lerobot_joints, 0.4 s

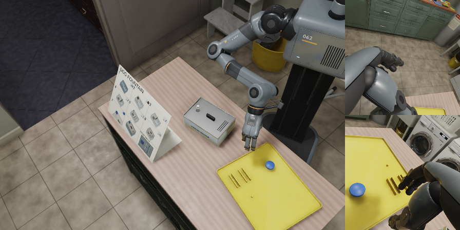R joints 17 49 -45 134 15 -78 65, 481 -103 125, 2 12 -99, 100 6 3, 53, tips 16 12 124, 27 82 125, 6 82 125, -13 40 66. L joints -24 71 59 142 -109 88 -56, 414 309 397, 69 -45 -57, -32 -89 32, 96, tips 17 13 122, 29 -106 123, 6 -107 125, -18 -107 121. Torso joints 701. Camera 1154 7 1285, -45 -35 -82, -51 86 -9
{"right_j1.pos": 16.6, "right_j2.pos": 49.0, "right_j3.pos": -44.9, "right_j4.pos": 133.5, "right_j5.pos": 15.2, "right_j6.pos": -77.5, "right_j7.pos": 64.9, "right_grip.pos": 55, "right_thumb_x.pos": 16.4, "right_thumb_y.pos": 12.1, "right_thumb_z.pos": 123.6, "right_index_x.pos": 26.7, "right_index_y.pos": 81.5, "right_index_z.pos": 124.6, "right_middle_x.pos": 5.6, "right_middle_y.pos": 81.8, "right_middle_z.pos": 124.5, "right_ring_x.pos": -13.1, "right_ring_y.pos": 40.3, "right_ring_z.pos": 66.4, "left_j1.pos": -24.3, "left_j2.pos": 70.9, "left_j3.pos": 58.9, "left_j4.pos": 142.3, "left_j5.pos": -108.6, "left_j6.pos": 87.9, "left_j7.pos": -55.7, "left_grip.pos": 100, "left_thumb_x.pos": 16.8, "left_thumb_y.pos": 12.6, "left_thumb_z.pos": 122.0, "left_index_x.pos": 29.1, "left_index_y.pos": -106.0, "left_index_z.pos": 123.5, "left_middle_x.pos": 5.6, "left_middle_y.pos": -106.9, "left_middle_z.pos": 124.6, "left_ring_x.pos": -18.0, "left_ring_y.pos": -107.0, "left_ring_z.pos": 121.0, "t1.pos": 700.8}

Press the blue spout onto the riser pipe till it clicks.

{"right_j1.pos": 29.6, "right_j2.pos": 35.4, "right_j3.pos": -57.9, "right_j4.pos": 120.3, "right_j5.pos": 10.7, "right_j6.pos": -82.7, "right_j7.pos": 65.1, "right_grip.pos": 56, "right_thumb_x.pos": 16.5, "right_thumb_y.pos": 12.4, "right_thumb_z.pos": 123.6, "right_index_x.pos": 27.1, "right_index_y.pos": 81.7, "right_index_z.pos": 124.6, "right_middle_x.pos": 5.6, "right_middle_y.pos": 82.3, "right_middle_z.pos": 124.7, "right_ring_x.pos": -13.3, "right_ring_y.pos": 40.5, "right_ring_z.pos": 66.3, "left_j1.pos": -24.3, "left_j2.pos": 70.8, "left_j3.pos": 58.9, "left_j4.pos": 142.3, "left_j5.pos": -108.6, "left_j6.pos": 87.9, "left_j7.pos": -55.7, "left_grip.pos": 100, "left_thumb_x.pos": 16.8, "left_thumb_y.pos": 12.6, "left_thumb_z.pos": 122.0, "left_index_x.pos": 29.1, "left_index_y.pos": -105.9, "left_index_z.pos": 123.5, "left_middle_x.pos": 5.6, "left_middle_y.pos": -106.9, "left_middle_z.pos": 124.6, "left_ring_x.pos": -18.0, "left_ring_y.pos": -107.0, "left_ring_z.pos": 121.0, "t1.pos": 700.7}
